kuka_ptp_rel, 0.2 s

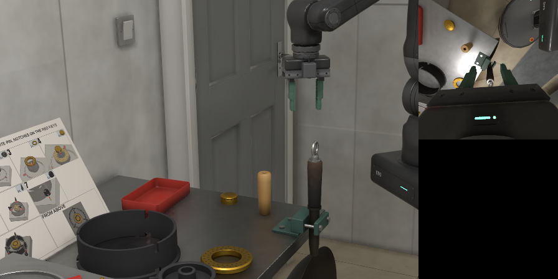R joints -13 15 97 -1 68 116, 444 23 295, 0 -1 -100, -98 21 0, 55. Torso joints 491. Base. Camera 1131 1500 688, -27 -92 -28, -96 29 -3

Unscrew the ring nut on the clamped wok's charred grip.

PTP_REL {A1 -5.37, A2 1.99, A3 -1.84, A4 0.40, A5 -0.04, A6 17.92}
